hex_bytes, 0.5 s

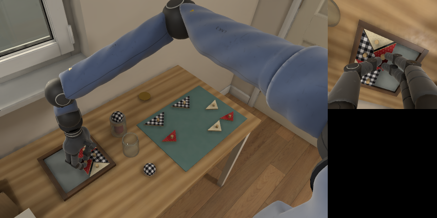R -277 868 524, 0 100 0, -48 0 -88, 2, tips 0 -13 177, 15 15 178, -15 8 177. Camera 1691, 4 72 69, 100 -6 0

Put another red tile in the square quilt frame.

80D7E085D800800801FFF800800800800800800800800800
